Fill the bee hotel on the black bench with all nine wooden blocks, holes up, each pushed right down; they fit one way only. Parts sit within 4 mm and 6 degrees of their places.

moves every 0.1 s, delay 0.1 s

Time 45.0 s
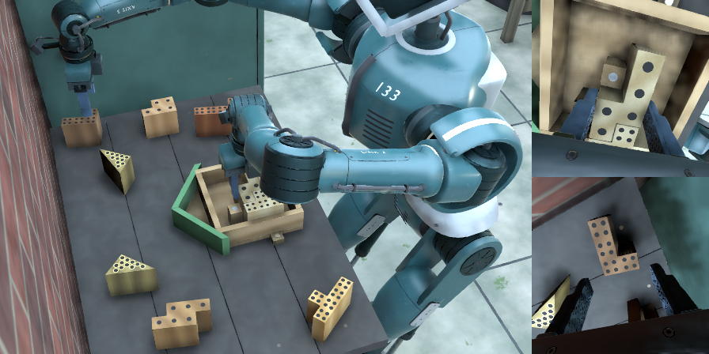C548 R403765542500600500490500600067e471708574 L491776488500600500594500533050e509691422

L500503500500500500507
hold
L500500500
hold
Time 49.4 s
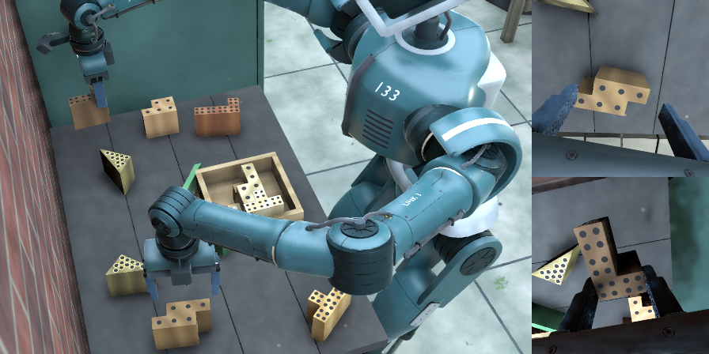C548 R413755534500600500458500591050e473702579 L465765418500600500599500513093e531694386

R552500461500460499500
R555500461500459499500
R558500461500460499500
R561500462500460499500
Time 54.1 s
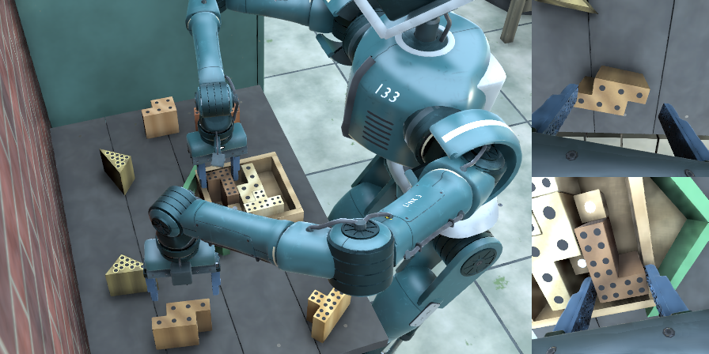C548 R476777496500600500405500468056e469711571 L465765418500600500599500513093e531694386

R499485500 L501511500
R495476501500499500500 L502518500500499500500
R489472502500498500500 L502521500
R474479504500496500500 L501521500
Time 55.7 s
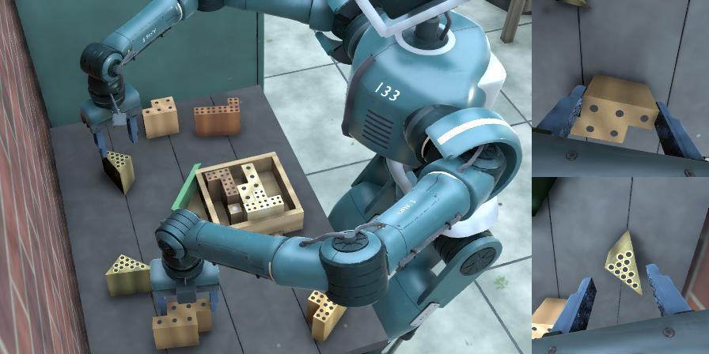C548 R424765508500600500420500440059e469707568 L466778418500600500599500515076e530700385

hold
hold
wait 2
L500492500
L500482500
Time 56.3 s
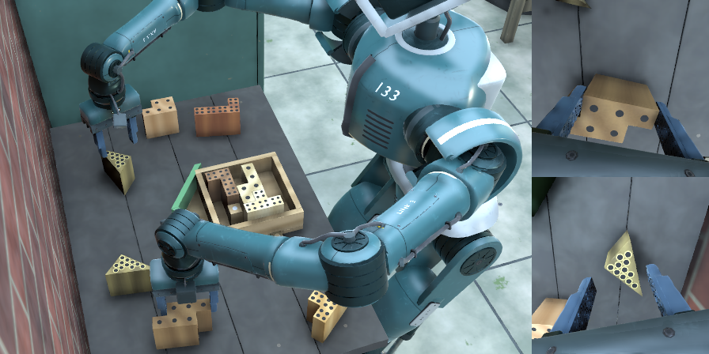C548 R424765508500600500420500440059e469707568 L466778418500600500599500515076e530700385

L499465500
L500453500
L501454502499501500500e505478502
L502463506499504500500e503480504
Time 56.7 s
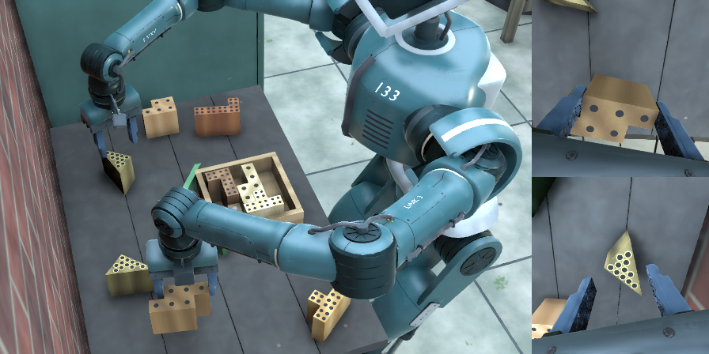C548 R424765508500600500420500440059e469707568 L466763418499600500599501514076e532694385

L505478517500510499500e500487505
L510490530500517500500
L516497543500525500500
L520499551500530500500
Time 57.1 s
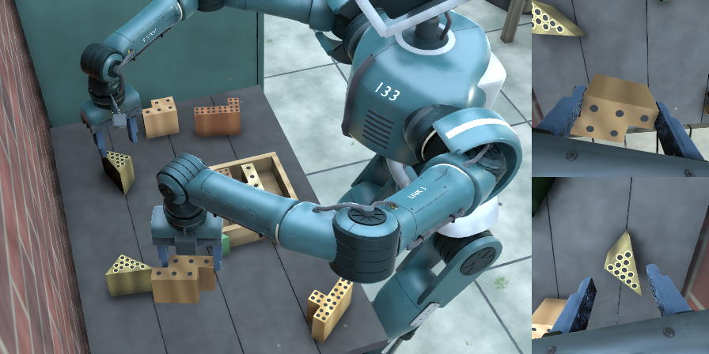C548 R424765508500600500420500440059e469707568 L469755428500600500600500495076e532688387

L524500557500531500500
L528500558500532500500
L533499559500532500500e484493522
L536499559500532499500e483492525
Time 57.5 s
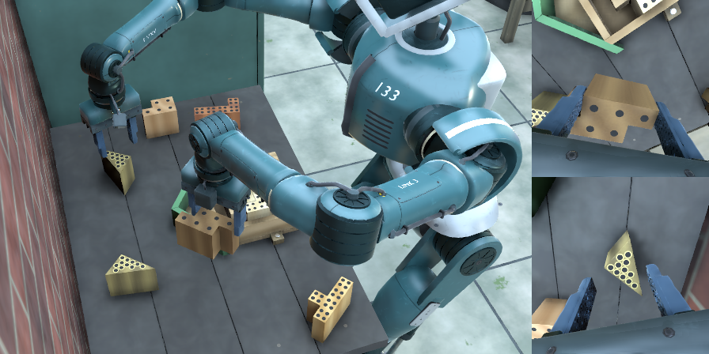C548 R424765508500600500420500440059e469707568 L480755452499600499587500450076e527687393

L541499558500532499500e483493528
L544500555501531500500e483496530
L545500549501529500500e485495529
L543500541501526500500e487496529
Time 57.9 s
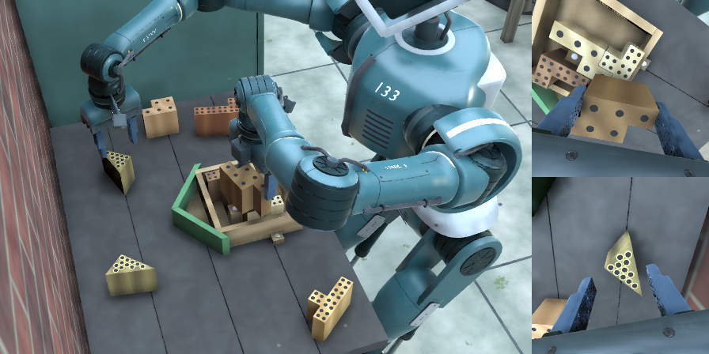C548 R424765508500600500420500440059e469707568 L497755477499600499554500416076e519684405

L533501528500519500500e491498522
L520501516500512499500e494500514
R500500500 L509500507
L503500502501502500500
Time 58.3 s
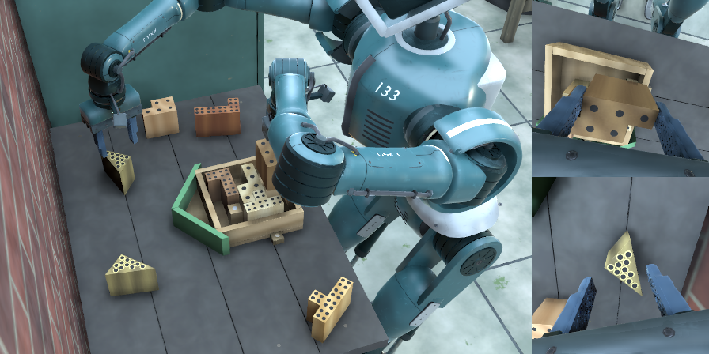C548 R424765508500600500420500440059e469707568 L509755488500600499532499405076e515683414

hold
hold
hold
hold
L499502501499499500500
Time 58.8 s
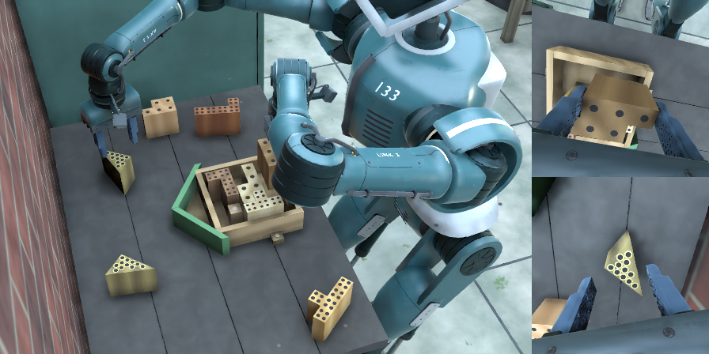C548 R424766508500600500420500440059e469707569 L510755488500600500531500405076e515683414

L499504502
L500505502499499500500
L500505501
L500504501
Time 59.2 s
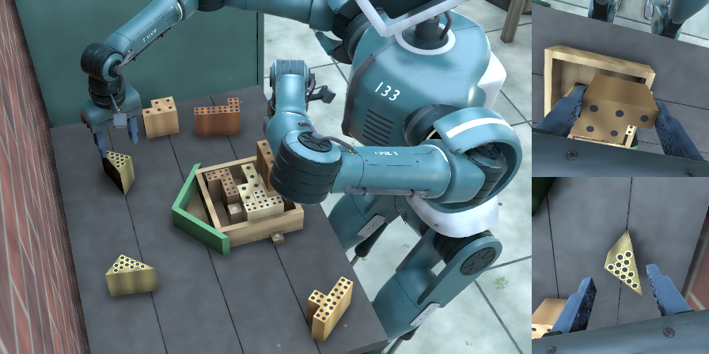C548 R424766508500600500420500440059e469707569 L509757489500600499532499405076e514684416

L500504500
L500505500
L501505500
L501503500
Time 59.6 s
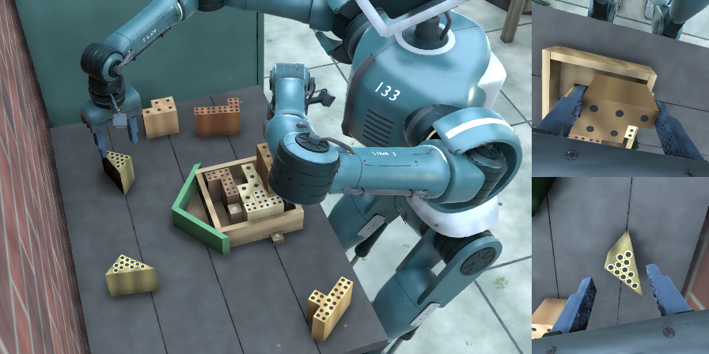C548 R424766508500600500420500440059e469707569 L509759489500600499532499405076e513685416

hold
hold
hold
L498505499500500499500
L497511499
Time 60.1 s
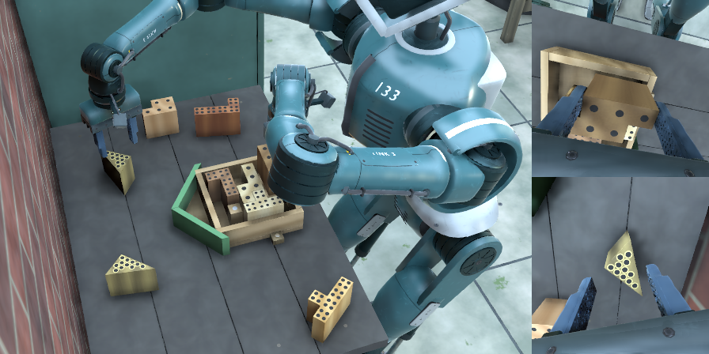C548 R424766508500600500420500440059e469707569 L510760489500600499532499405076e513685417

L498513499
L499512499
L501514499
L501517498
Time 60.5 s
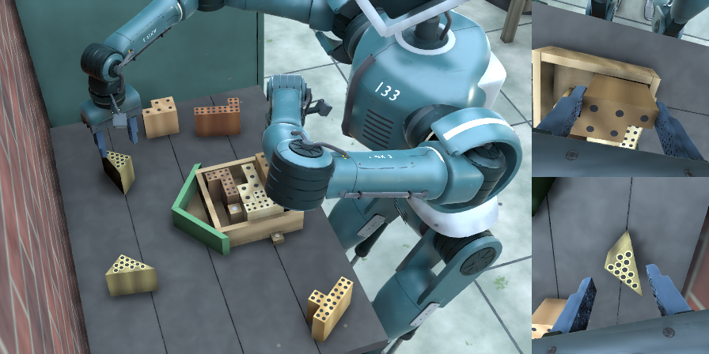C548 R424765508500600500420500440059e469707569 L509766488501600499532499405076e512688417

L501518497500499500500
L501517497
L501513498
L501510500
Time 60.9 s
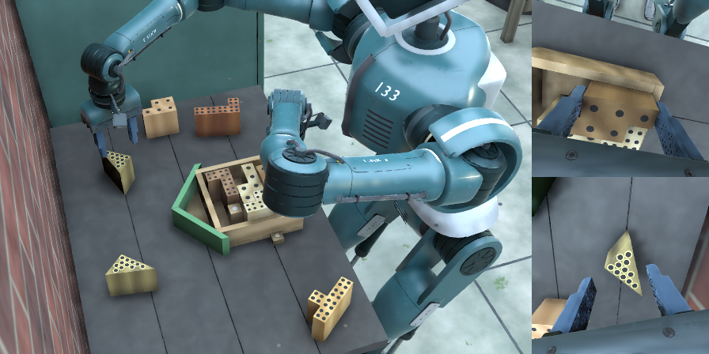C548 R424766508500600500420500440059e469707569 L509773487501600499533498406076e511692417

L500508500e499501503
L500506500
hold
hold
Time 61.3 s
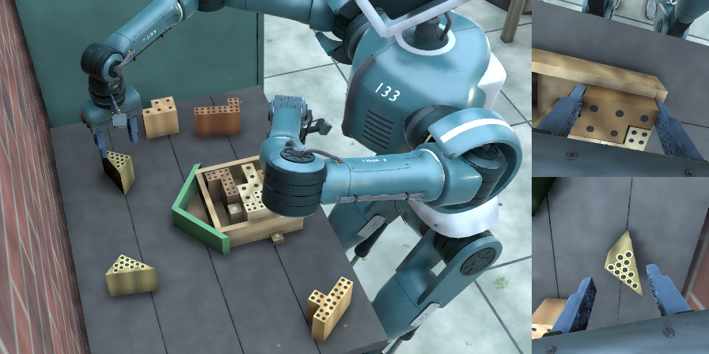C548 R424765508500600500420500440059e469707569 L509776487500600499533499406076e510693418

hold
L500502500500500499510
L500502500500500499507
hold
hold
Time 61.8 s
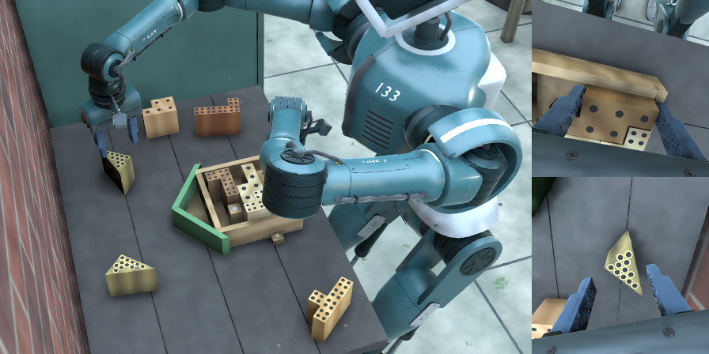C548 R424766508500600500420500440059e469707569 L509777487501600499533499406083e510694417

hold
hold
R500505500 L500493500
R500511501500499500500 L499484499
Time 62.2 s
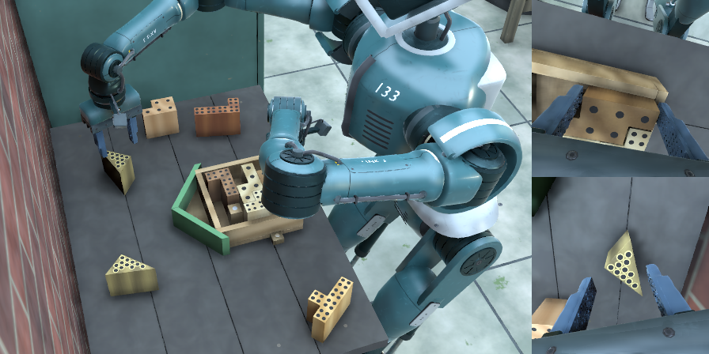C548 R424766508500600500420500440059e469707569 L509777487501600499533499406083e510694417

R500518502 L495476498500496500500
R500522501 L489473495499490500500
R500522501 L476479490499479500500
R500519500 L463489484500468501467
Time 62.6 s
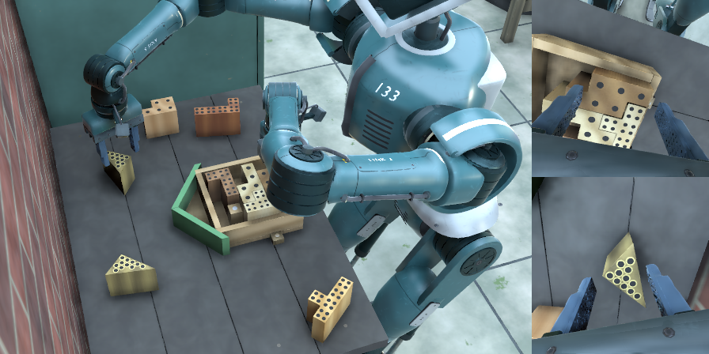C548 R424774509500600500420500439059e469710569 L506766486501600499543498410083e512689415

R500514500 L453497477500459501500
R500510500501500500460 L448500472500453500500e505499489
R500505500500500500460 L447501469500450500500
R500501500500500500460 L449500468500449501500
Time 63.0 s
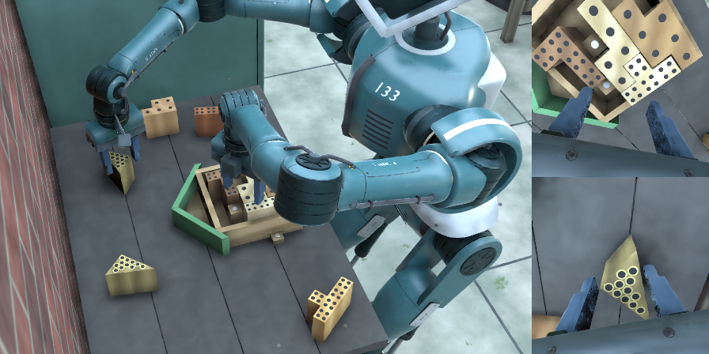C548 R424779509500600500420500439049e469713568 L486765475501600499588499453058e515688410

R500500500500500500460 L452501467499449501500
R500500500500500500490 L453501467499449501500
R500500500500500500490 L454500467500449501500
R500500500500500500490 L455500467500449501500e496504506
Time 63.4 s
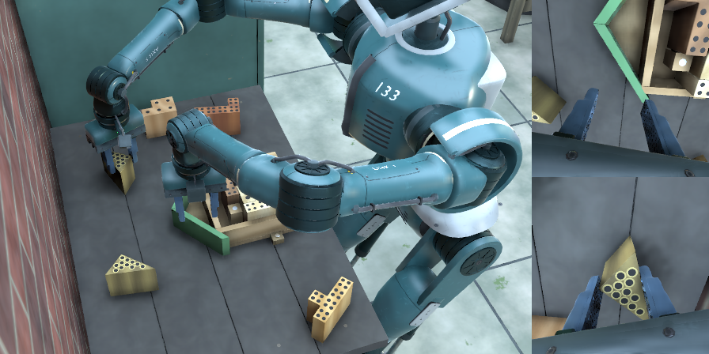C548 R424779509500600500420500439043e469713568 L465765461501600500596499527050e515690408

L457500467500450501500e493505510
L459500468500451501500e491508512
L462501470500453501500
L467501475500459501500
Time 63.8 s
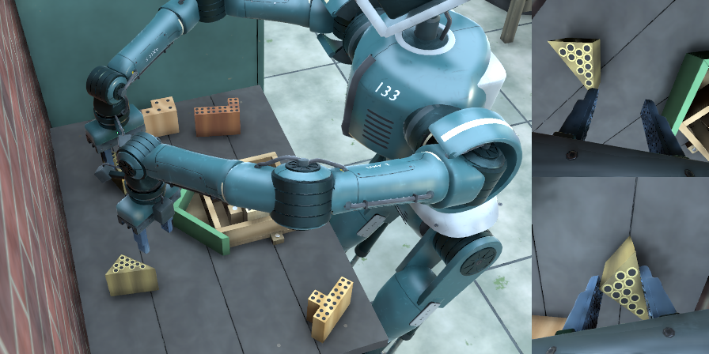C548 R424779509500600500420500439042e469713568 L449765448501600500560499580050e513693411

L477500482499470500500
L486500489499482500500
L494500495500492501500
L498500499500498501500
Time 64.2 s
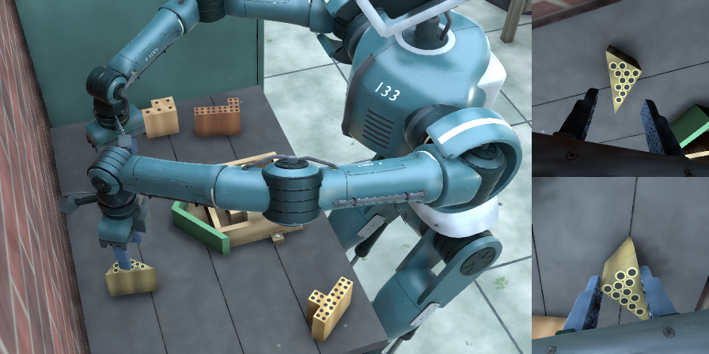C548 R424779509500600500421500439042e469713568 L439765440501600500515500599050e509697417

hold
hold
R500491500
R500479500
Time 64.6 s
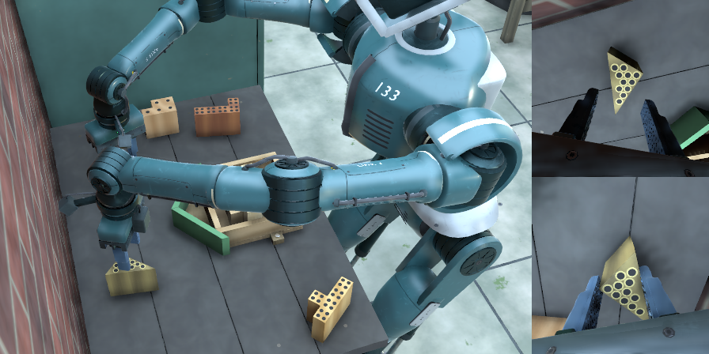C548 R424779509500600500421500439042e469713568 L439765440500600500515500599050e509697417

R500462500
R501451499
R504453497500503500500
R509465493500507500500
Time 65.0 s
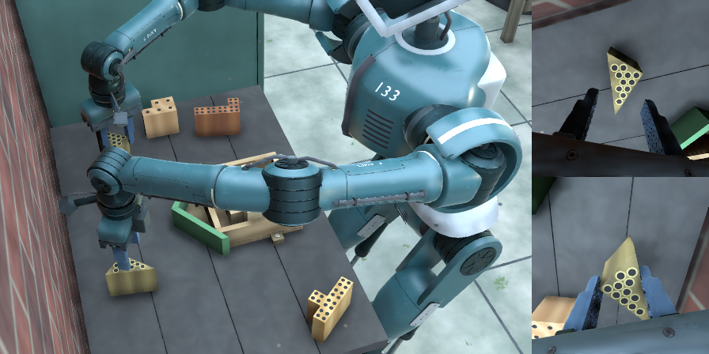C548 R424762508500600500420500440042e469707569 L438765440500600500515500599050e509697417

R522481485500516500500
R536492476500526500500
R549498469500534499500e500492495
R556500465499539499500
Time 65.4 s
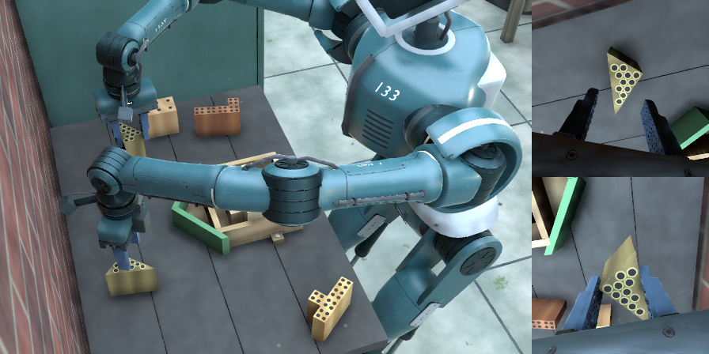C548 R434755503499600500409500459042e469703568 L438765440500600500515500599050e509697417

R558501467499539500500
R556501471499536500500
R542500480500527499500
R527501488500517499500
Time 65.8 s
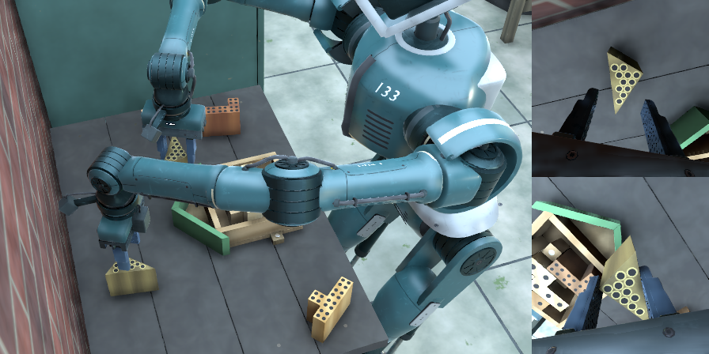C548 R460755488499600500402499518042e469699564 L439765440500600500515500599050e509697417

R512501495499508499500
R504501498499503500500
R500500500
hold
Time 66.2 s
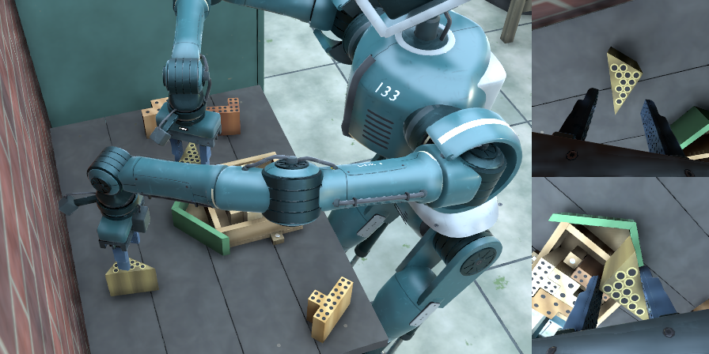C548 R465756486500600500404500529042e469699561 L438765440500600500515500599050e509697417

R500501500
R500506500501500500500
R500511500
R499514499
R499514499
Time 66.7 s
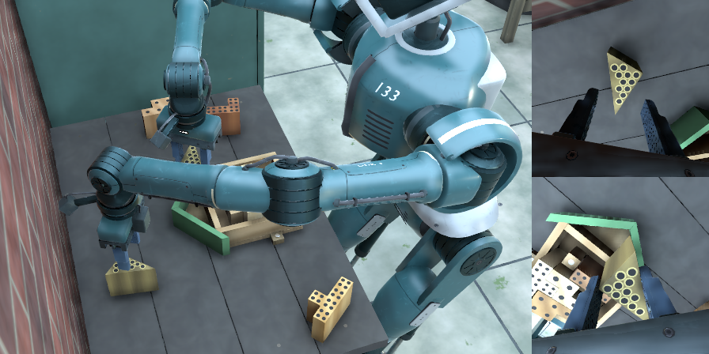C548 R465758486500600501404500529042e468700561 L439765440500600500515500599050e509697417

R500514500
R500513500
R500510500
R500507500
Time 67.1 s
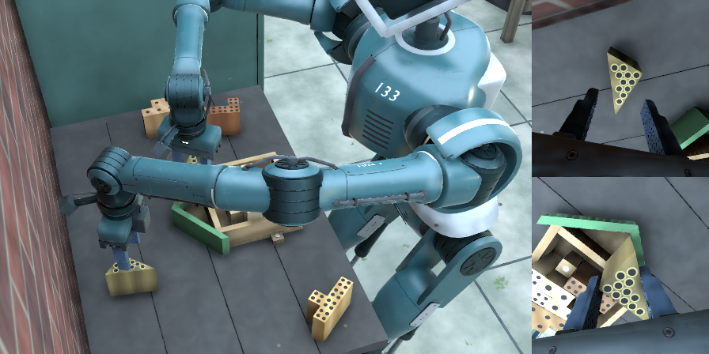C548 R465763486500600501404500529042e468703561 L439765440500600500515500599050e509697417

R500505500
R500505500
hold
hold
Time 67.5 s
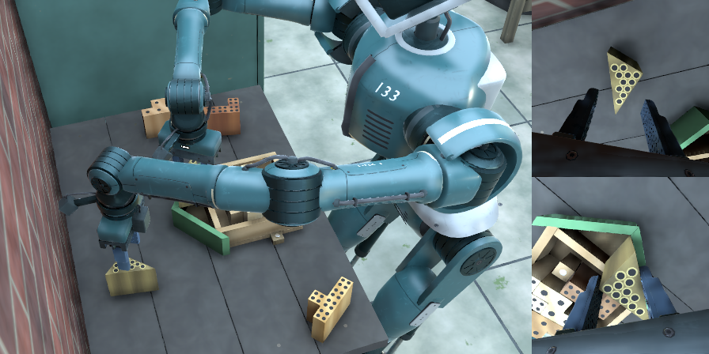C548 R465767486500600500404500529042e468704560 L439765440500600500515500599050e509697417

hold
R500506501501499499500
R499512502
R499517502
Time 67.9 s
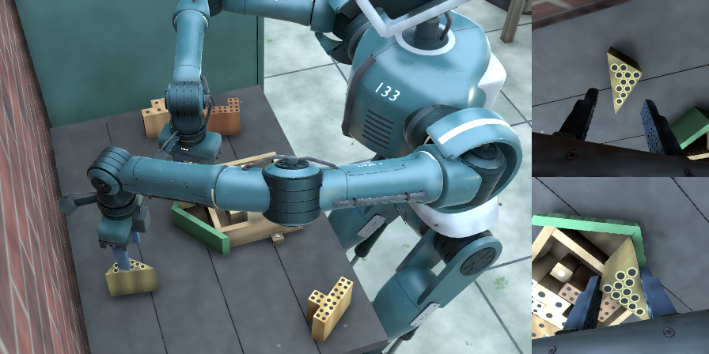C548 R465769486501600501404500528042e468705560 L439765440500600500515500599050e509697417

R500518502
R500515501
R500511501
R500508500
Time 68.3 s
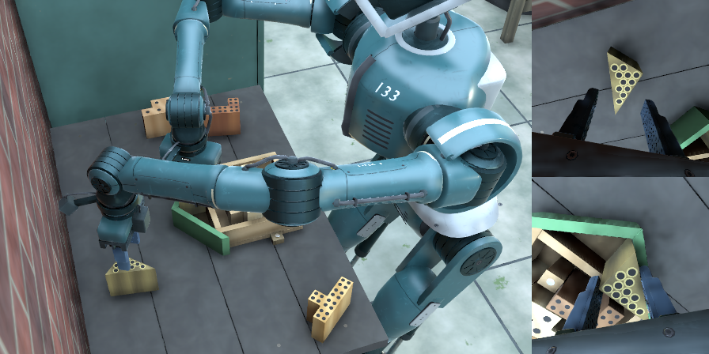C548 R465775487501600501404500528042e467709560 L439765440500600500515500599050e509697417

R500506500e500498500
R500504500e500497500
Re500500499
hold
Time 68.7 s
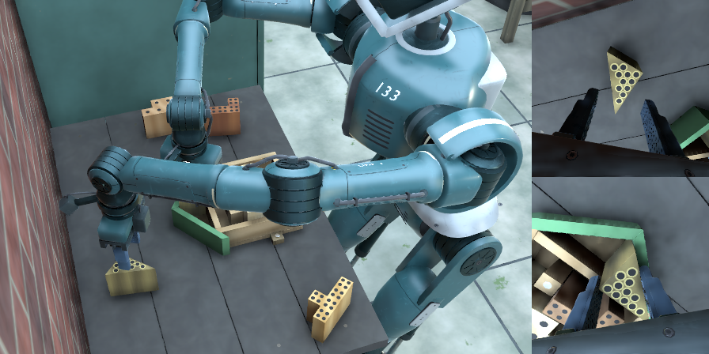C548 R465777487501600501404500529042e467708560 L439765440500600500515500599050e509697417

hold
R500504500500500500510
R500504500500500500506
hold
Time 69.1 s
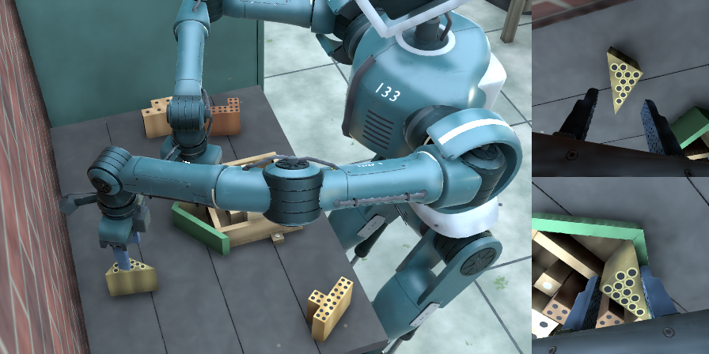C548 R465777487501600501404500529048e467708560 L439765440500600500515500599050e509697417

hold
hold
hold
R500493500 L500505500500499500500
R499485500 L501511501
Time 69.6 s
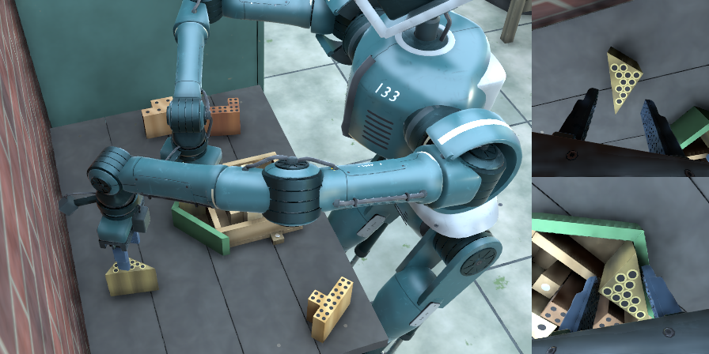C548 R465778487501600501404500529048e467709560 L438765440500600500515500599050e509697417

R495476502500502500500 L502518501500499500500
R490472505501504500500 L501521501
R477478512500508500500 L501522501
R464489519500513500518 L500519500
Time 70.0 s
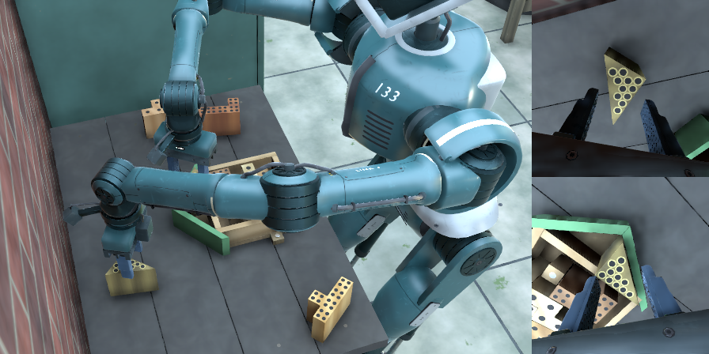C548 R462767488500600501405500532048e468705561 L439773440500600500514500599050e509701417

R452496527500518500500 L500515500
R447499532500520500500 L500509500500500500460
R446500537500522500500 L500504500500500500460
R448500539500522501500 L500501500500500500460
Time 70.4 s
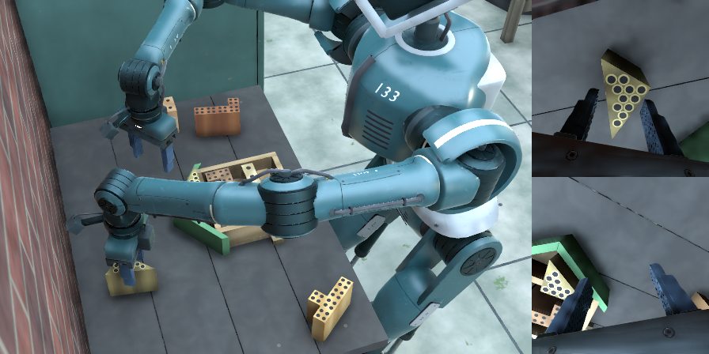C548 R441766500501600501418501557066e469705568 L439778440500600500514500599044e508704417

R450500539500522501500 L500500500500500500460
R453501539500522501500
R459501536500520501500
R465500531500517501500
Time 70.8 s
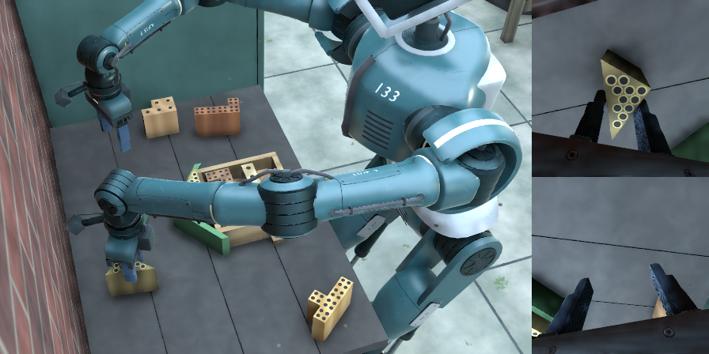C548 R420766516501600500440501580066e470706571 L439778440500600500514500599032e508704417

R475500522500513501500
R485500513500508501500
R494500505
R498500501500501500500
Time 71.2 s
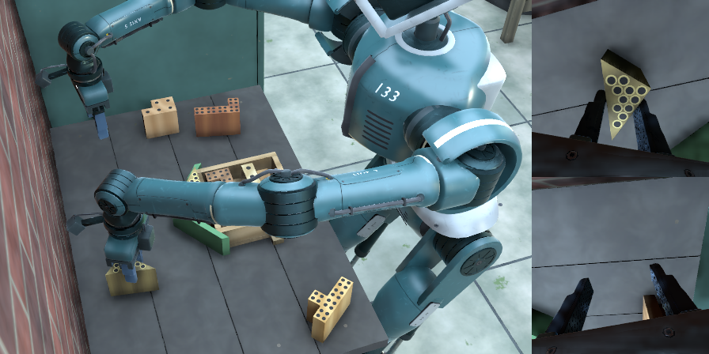C548 R410766525500600500454501589066e470707571 L439778440500600500514500599032e508704417

hold
hold
hold
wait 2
R501500499
